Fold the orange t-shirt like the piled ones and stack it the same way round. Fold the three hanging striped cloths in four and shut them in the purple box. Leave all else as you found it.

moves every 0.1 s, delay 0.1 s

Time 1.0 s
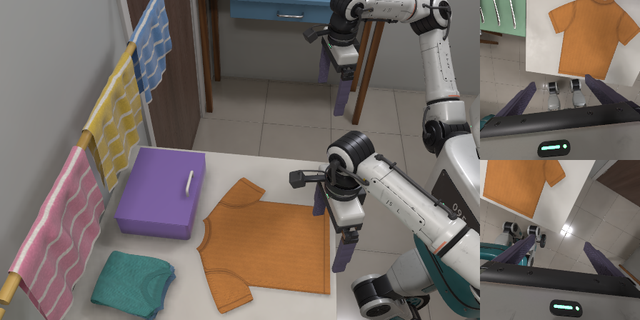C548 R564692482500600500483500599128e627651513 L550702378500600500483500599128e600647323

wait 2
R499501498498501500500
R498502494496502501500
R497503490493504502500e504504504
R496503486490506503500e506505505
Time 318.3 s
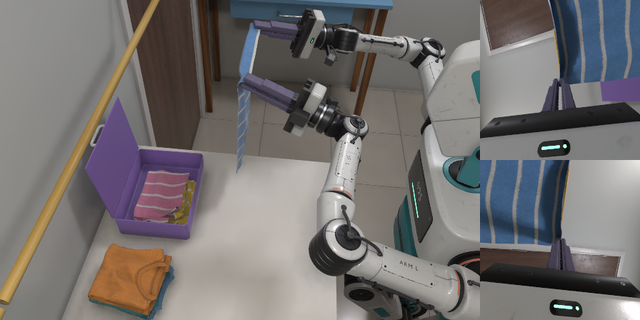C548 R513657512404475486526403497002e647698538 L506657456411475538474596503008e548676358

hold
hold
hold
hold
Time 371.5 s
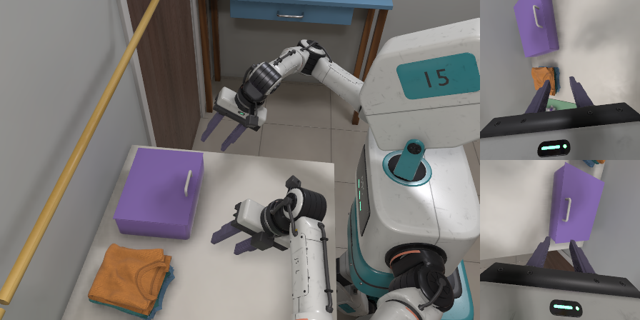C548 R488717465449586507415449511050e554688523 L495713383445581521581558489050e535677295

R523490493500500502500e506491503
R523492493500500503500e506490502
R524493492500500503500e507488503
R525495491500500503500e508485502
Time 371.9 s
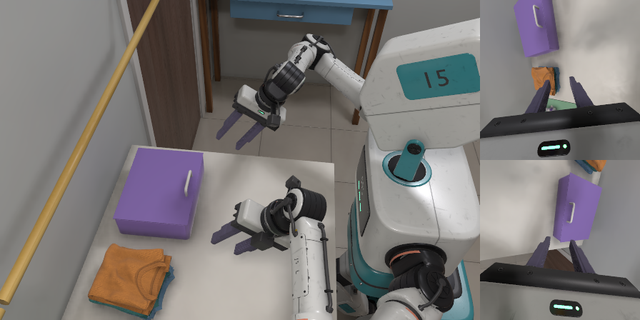C548 R498713462445583507418444511050e557683524 L495713383445581521581558489050e535677295

R524497491501500502500e505488501
R514499495
hold
hold
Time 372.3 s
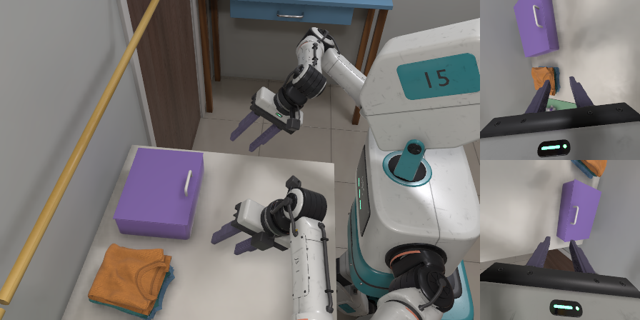C548 R505712459443582508419443511050e558680524 L495713383445581521581558489050e535677295

R500500500
hold
hold
hold
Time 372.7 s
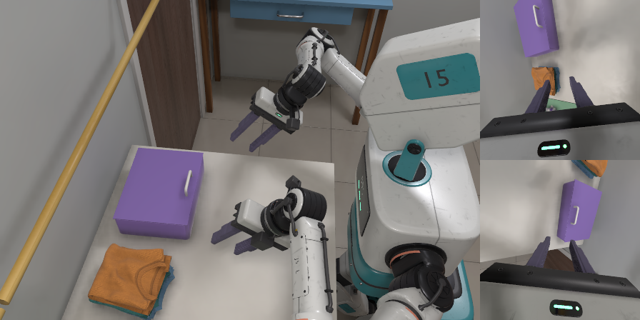C548 R505712459443582508419443511050e558680524 L495713383445581521581558489050e535677295

hold
hold
hold
hold
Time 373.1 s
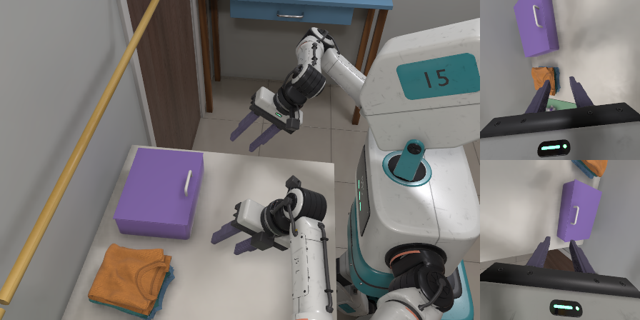C548 R505712459443582508419443511050e558680524 L495713383445581521581558489050e535677295

done
